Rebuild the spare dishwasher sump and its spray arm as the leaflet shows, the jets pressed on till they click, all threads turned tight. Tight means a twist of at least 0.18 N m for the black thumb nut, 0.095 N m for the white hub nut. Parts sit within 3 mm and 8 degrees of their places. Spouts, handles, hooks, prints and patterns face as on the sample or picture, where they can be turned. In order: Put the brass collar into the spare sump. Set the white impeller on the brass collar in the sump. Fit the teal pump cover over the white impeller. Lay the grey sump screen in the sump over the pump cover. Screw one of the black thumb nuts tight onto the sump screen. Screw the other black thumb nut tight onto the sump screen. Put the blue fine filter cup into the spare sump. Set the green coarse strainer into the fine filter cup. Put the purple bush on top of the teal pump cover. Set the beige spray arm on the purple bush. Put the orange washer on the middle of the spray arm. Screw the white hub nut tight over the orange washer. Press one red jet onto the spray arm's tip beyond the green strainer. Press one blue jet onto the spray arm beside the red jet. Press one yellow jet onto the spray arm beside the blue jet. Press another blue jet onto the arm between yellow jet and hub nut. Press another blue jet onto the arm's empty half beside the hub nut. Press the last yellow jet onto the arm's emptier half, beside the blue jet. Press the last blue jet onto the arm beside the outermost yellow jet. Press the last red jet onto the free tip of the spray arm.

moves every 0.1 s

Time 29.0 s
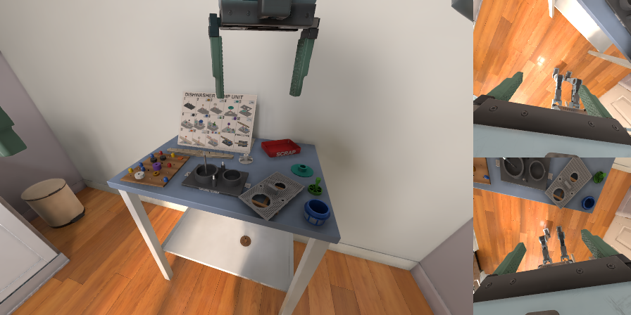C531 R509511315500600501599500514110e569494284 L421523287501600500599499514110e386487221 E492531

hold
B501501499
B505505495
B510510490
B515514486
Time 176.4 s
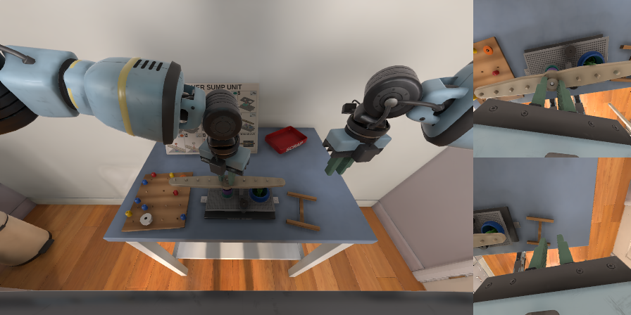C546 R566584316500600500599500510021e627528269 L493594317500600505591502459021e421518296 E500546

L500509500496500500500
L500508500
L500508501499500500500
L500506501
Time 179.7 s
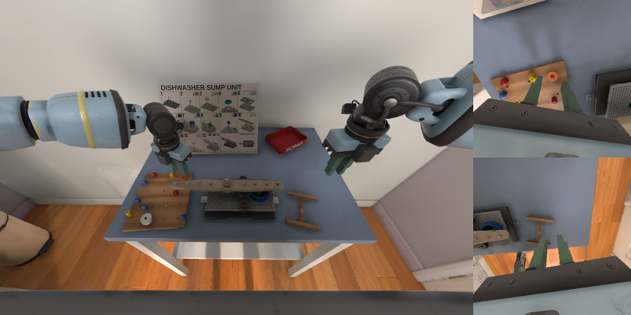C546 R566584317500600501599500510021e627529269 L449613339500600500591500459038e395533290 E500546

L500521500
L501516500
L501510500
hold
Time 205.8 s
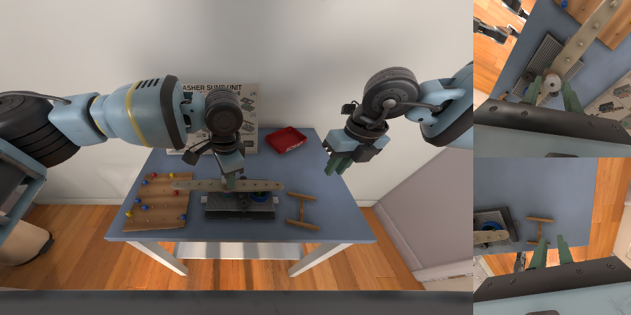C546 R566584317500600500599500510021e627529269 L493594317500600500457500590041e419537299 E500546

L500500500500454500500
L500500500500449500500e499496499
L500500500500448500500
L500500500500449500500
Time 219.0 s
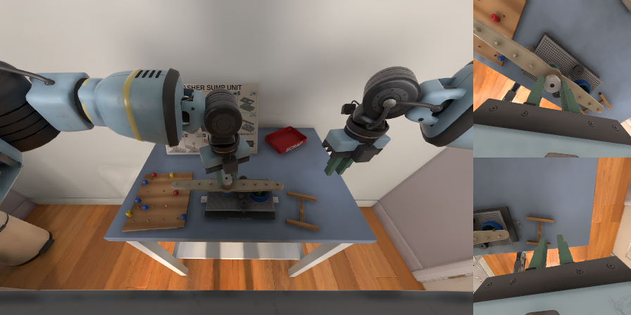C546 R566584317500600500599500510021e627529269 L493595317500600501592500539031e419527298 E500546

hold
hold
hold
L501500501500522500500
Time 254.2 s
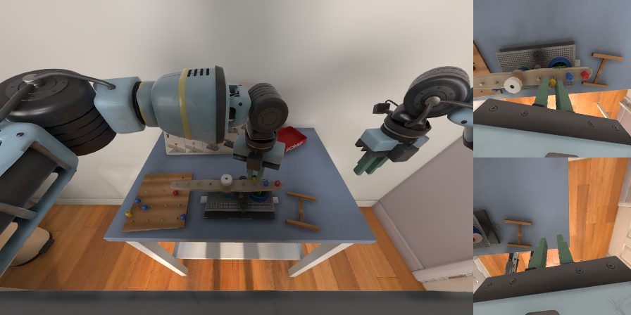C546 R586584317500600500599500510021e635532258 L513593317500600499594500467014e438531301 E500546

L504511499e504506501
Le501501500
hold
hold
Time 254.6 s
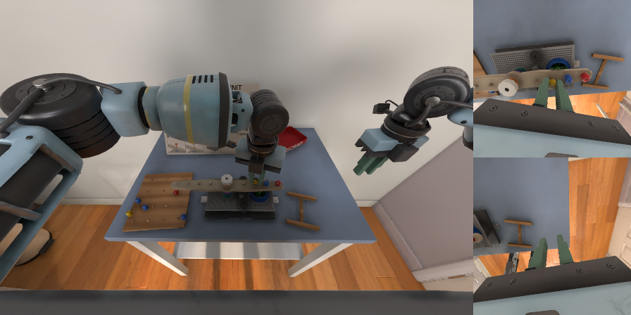C546 R586584317500600500599500510021e636533258 L514595317500600500594500467014e439532301 E500546

hold
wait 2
L500502501
L500504501
L500505501
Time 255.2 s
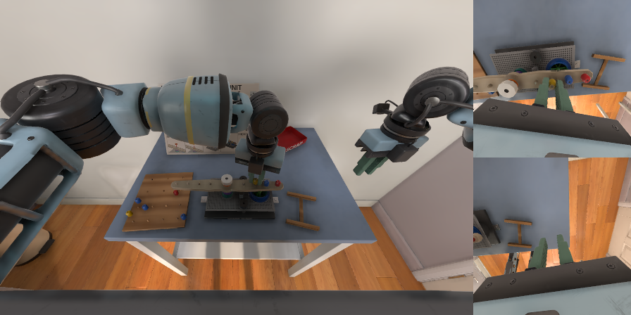C546 R586584317500600500599500510021e636533258 L514596317500600499594500467014e439533301 E500546

L500506500
L501507500500500502500
L501508500500500504500
L501509500500500504500
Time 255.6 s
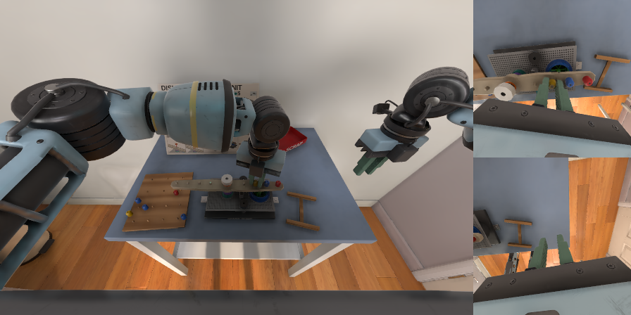C546 R586584317500600500599500510021e636533258 L514599317497600499594502467014e441534301 E500546

L500509500500499503500
L501508500
L501508500500500500500
hold
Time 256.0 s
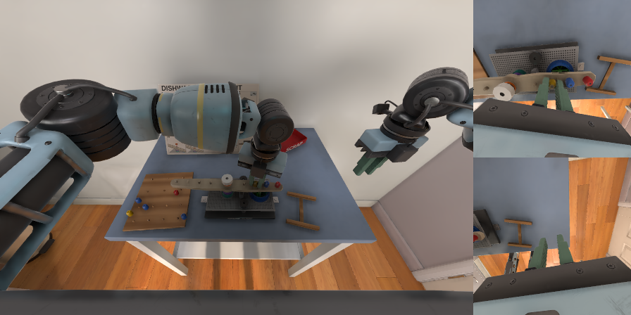C546 R586584317500600500599500510021e636533258 L514600318494600500594506468014e443535301 E500546

hold
L500498500500500496500
L500490500500500494500
L500489500500500495500
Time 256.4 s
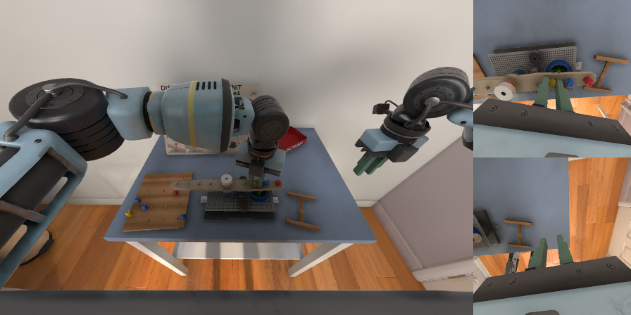C546 R586584317500600500599500510021e636533257 L514597317500600500595500468014e440534301 E500546

hold
hold
hold
hold
hold
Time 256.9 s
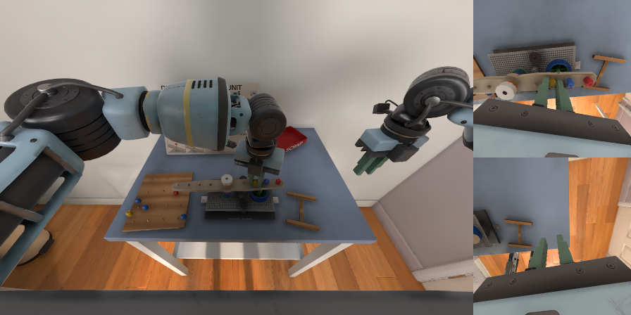C546 R586584317500600500599500510021e636533258 L514597317501600500595499468014e438534301 E500546

hold
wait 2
L501501500
L501504500500500501510
L500504500500500501509
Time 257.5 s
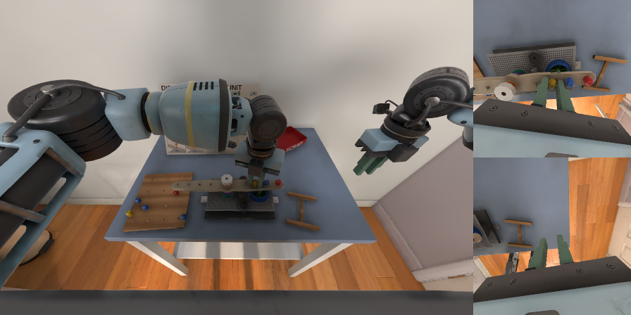C546 R586584317500600500599500510021e636533258 L514598318500600500595500468024e439535301 E500546

L500502500
hold
hold
hold
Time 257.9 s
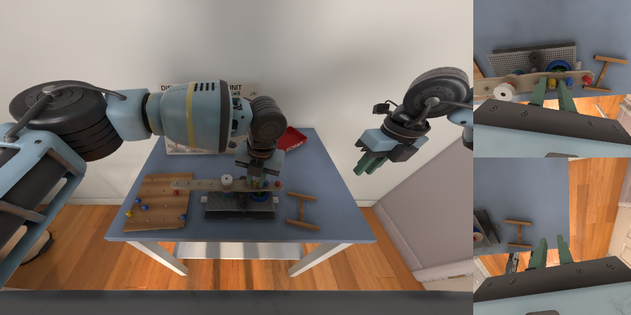C546 R586584317500600500599500510021e636533258 L514598318500600500595500468023e439535301 E500546

hold
hold
hold
hold
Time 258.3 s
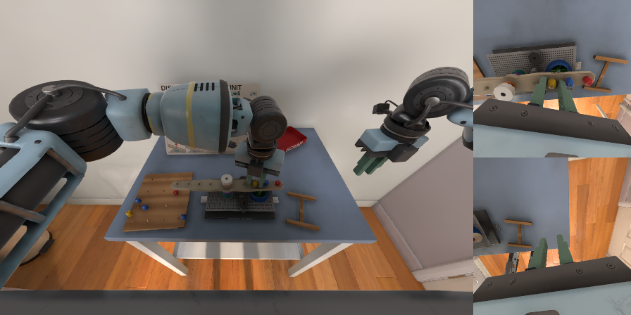C546 R586584317500600500599500510021e636533258 L514598318500600500595500468023e439535301 E500546

hold
L495488499
L487476499500500500505e487484498
L471475499e470482496
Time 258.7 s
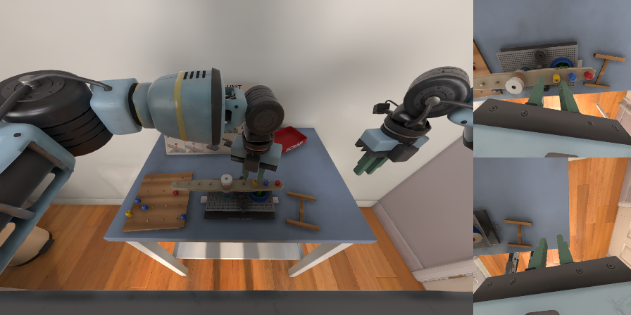C546 R586584317500600500599500510021e636533258 L510592317500600500595500468028e436531301 E500546

L455482499e456487494
L447488499
L445495498
L445500498
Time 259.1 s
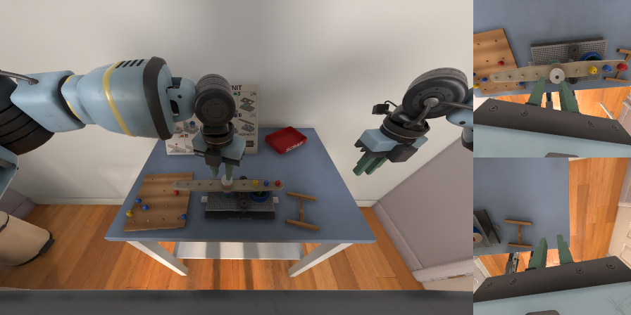C546 R586584317500600500599500510021e636533258 L490588317501600500595500468028e416529297 E500546

L445503499
L445506499e453504480
L445508498e455505477
L446508498e456507474
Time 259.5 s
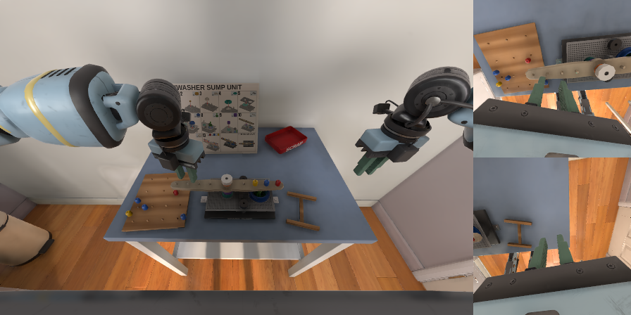C546 R586584317500600500599500510021e636533258 L463590316500600500595500468028e394530288 E500546

L446509499e458508471
L447513499e462509470
L448516498
L449520499
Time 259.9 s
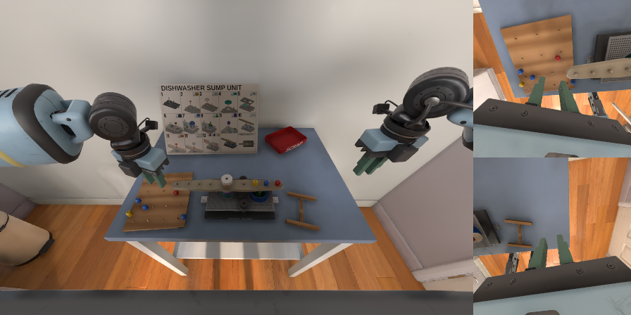C546 R586584317500600500599500510021e636533258 L443595315500600500595500468028e377535275 E500546

L450523499499500500500
L451524499
L455525499
L470524499
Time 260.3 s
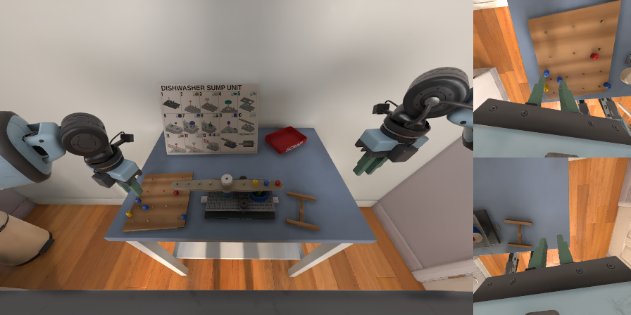C546 R586584317500600500599500510021e636533258 L421606315500600499595499468028e366541262 E500546

L486521500e496504494
L496512501
hold
hold
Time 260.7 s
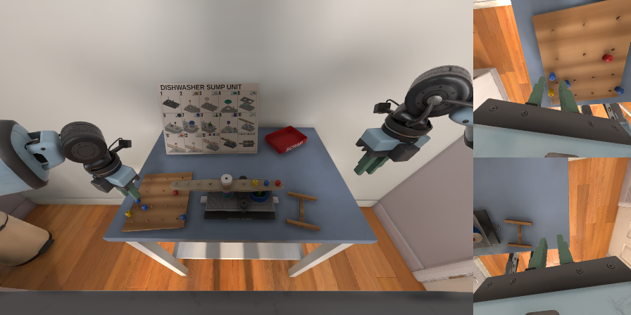C546 R586583317500600500599500510021e636533257 L417611314500600499595500468028e365542260 E500546

hold
hold
L500510500
L500519500
L500521500
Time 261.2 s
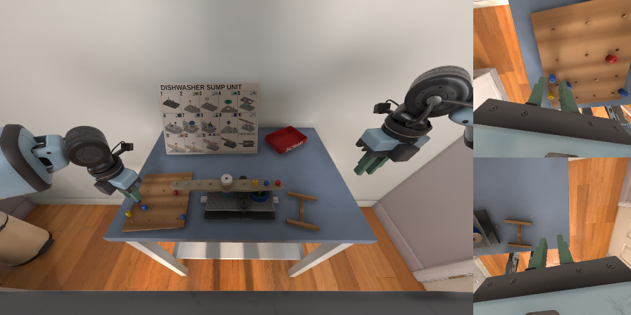C546 R586583317500600500599500510021e636533258 L417614314500600499595500468028e365543261 E500546

L500516501
L500509500
L500503500
hold
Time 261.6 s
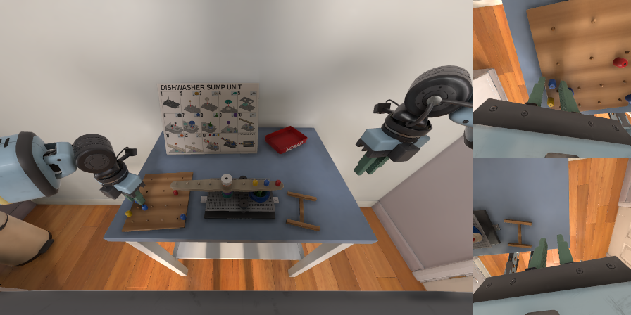C546 R586583317500600500599500510021e636533258 L418620315500600499595500468028e366545261 E500546

hold
L500500500500500500479
hold
hold
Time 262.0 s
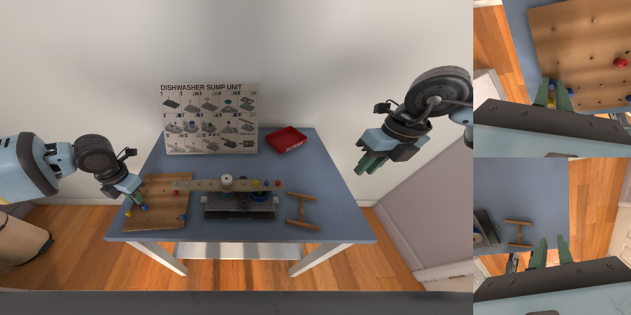C546 R586583317500600500599500510021e636533257 L418620315500600499595500468014e366545261 E500546

hold
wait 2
L504488500
L511476500
L523469500
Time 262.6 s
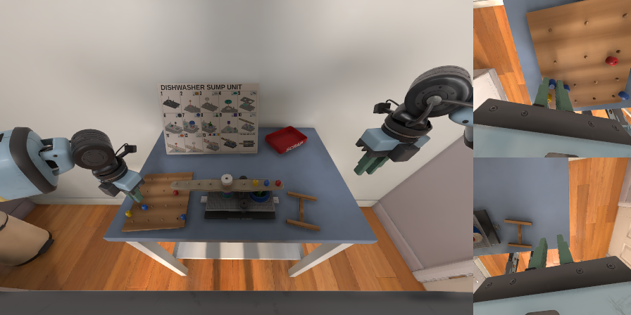C546 R586583317500600500599500510021e636533257 L419616314500600499595500468014e366544262 E500546

L535467501e514485520
L541467501e520483526
L543469502e524484528
L544472501e526487528
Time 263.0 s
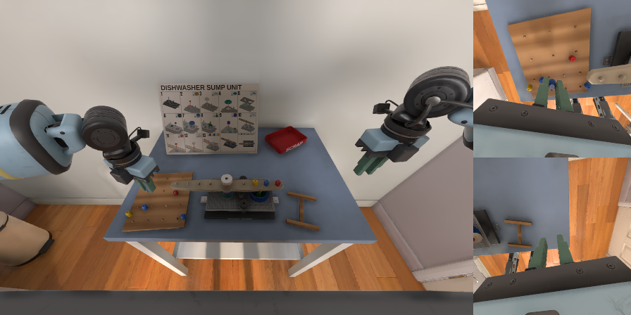C546 R586584317500600500599500510021e636533258 L437601315500600499595500468014e373537272 E500546

L546473501e529486528
L548480501e534486529
L550483502
L551488501
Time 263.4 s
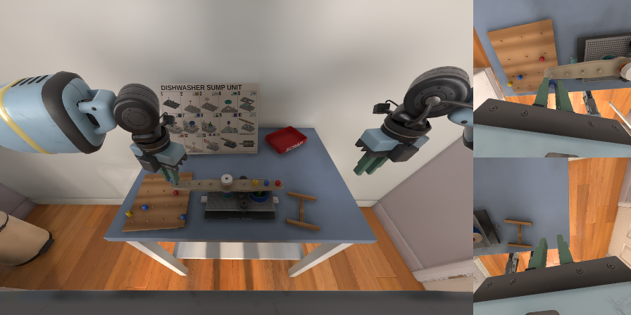C546 R586584317500600500599500510021e636533258 L455592316500600499595500468014e388531284 E500546

L552491501
L552493502e545492523
L553494502
L553496502
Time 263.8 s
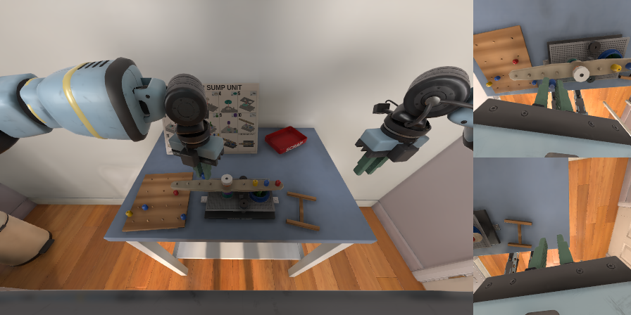C546 R586584317500600500599500510021e636533258 L481588317500600499595500468014e407529295 E500546

L552501501
L549507502e548502512
L544513502e542503508
L529517501e528507505
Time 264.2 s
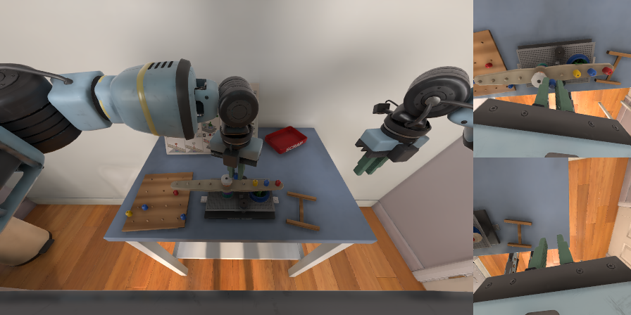C546 R586584317500600500599500510021e636533258 L502590317500600499595500468014e427529300 E500546

L513517500e513510503
L503512500
hold
hold
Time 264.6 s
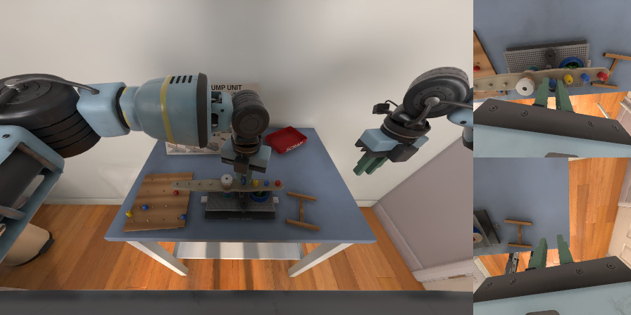C546 R586584317500600500599500510021e636533258 L506595317500600499595499468014e431532301 E500546

hold
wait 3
L500501501
L501503501
L501505501
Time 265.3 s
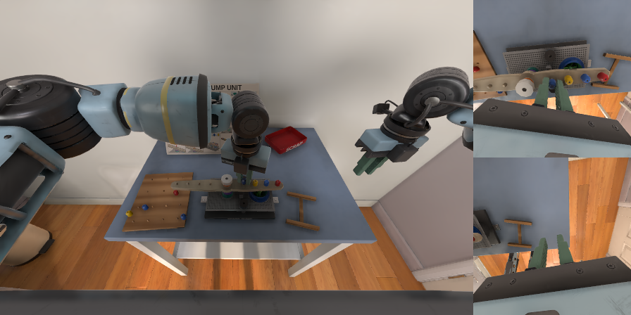C546 R586584317500600500599500510021e636533258 L506596318500600499595499468014e431533301 E500546

L500506500
L500507500500500502500
L501507500500500504500
L501508500500500504500
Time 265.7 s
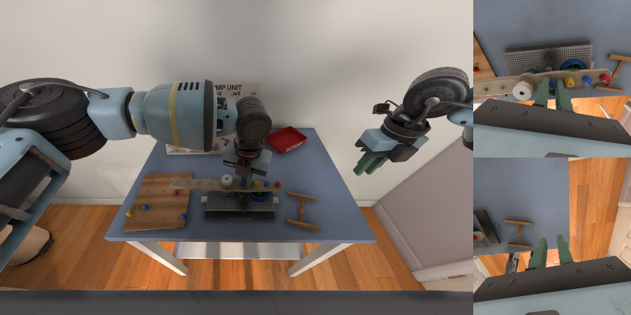C546 R586584317500600500599500510021e636533258 L506599318496600499595503468014e433534301 E500546

L501508500500500503500
L501508500
L501508500500500500500
hold
hold
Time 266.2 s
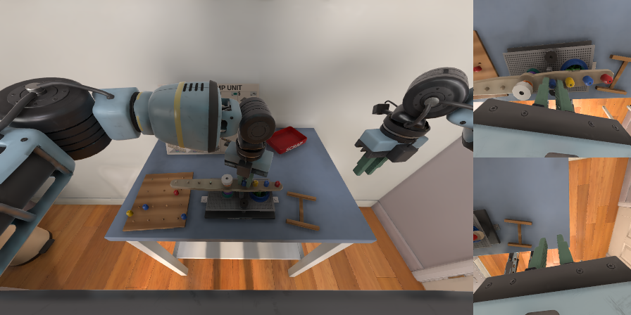C546 R586584317500600500599500510021e636533258 L506599318494600500595505468014e435534301 E500546

L500500500500500496500
L500494500500500494500
L500493500500500495500
hold
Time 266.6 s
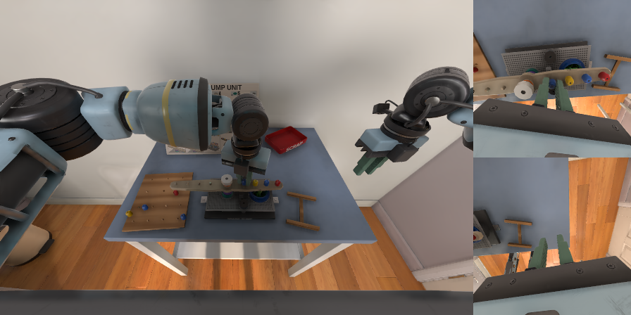C546 R586584317500600500599500510021e636533258 L506597318501600500595499468014e431534301 E500546

hold
hold
hold
hold
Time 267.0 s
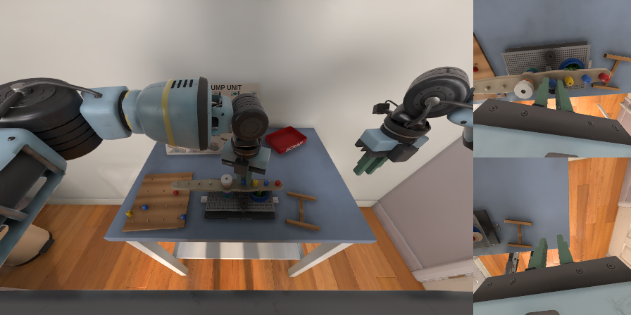C546 R586584317500600500599500510021e636533258 L506597318500600500595499468014e431534301 E500546

hold
hold
L500496500
L500493500
L500496500
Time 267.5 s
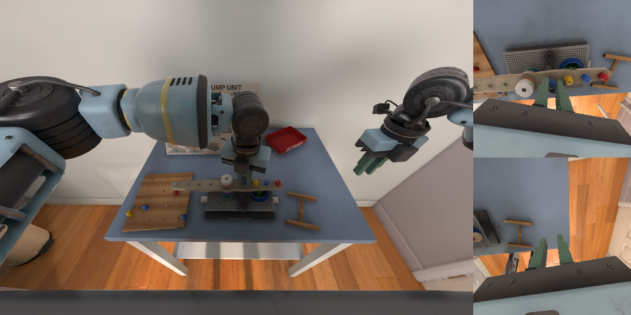C546 R586584317500600500599500510021e636533258 L506595318501600500595499468014e431533301 E500546

L500502500
L500506500
L500507500
L500507500500500502500
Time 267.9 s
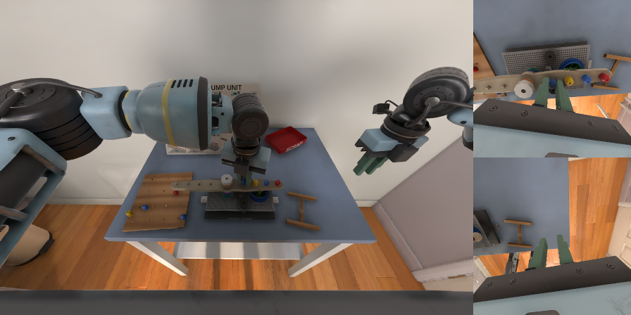C546 R586584317500600500599500510021e636533258 L506597318500600500595500468014e431534301 E500546

L501507500500500504500
L501508500500500504500
L501509500500500503500
L501511500e505503501
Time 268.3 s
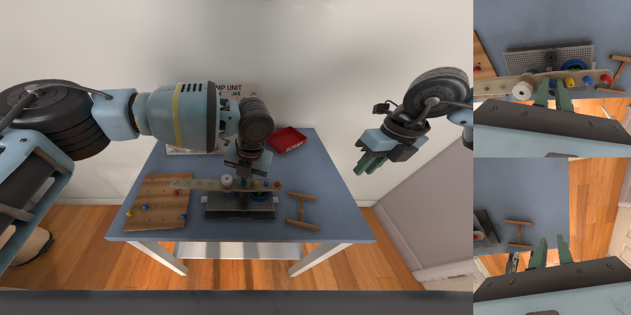C546 R586584317500600501599500510021e636533258 L506599318495600500595505468014e434534302 E500546

L501514500e502504501
L501515500
hold
hold
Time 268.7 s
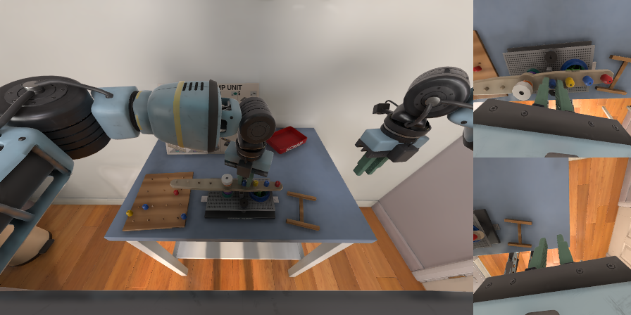C546 R586584317500600500599500510021e636533258 L506599318494600500595505468014e435533302 E500546

L500504500499500497500
L500495500499500494500
L500493500
hold
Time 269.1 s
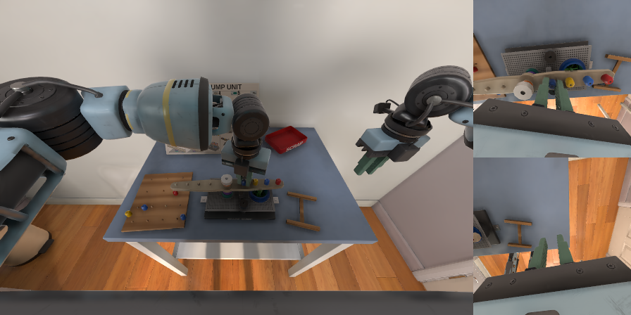C546 R586583316500600500599500510021e636533257 L506597317500600499595500468014e431533301 E500546

hold
L500499499500500500500
L500500500
hold
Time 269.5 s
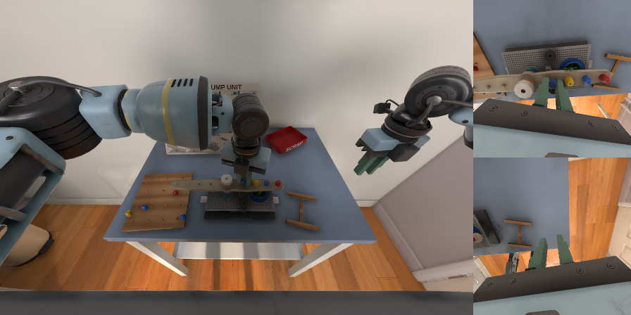C546 R586583317500600500599500510021e636533257 L506597317500600499595500468014e431533301 E500546

hold
hold
L500496500
L500493500
L500496500
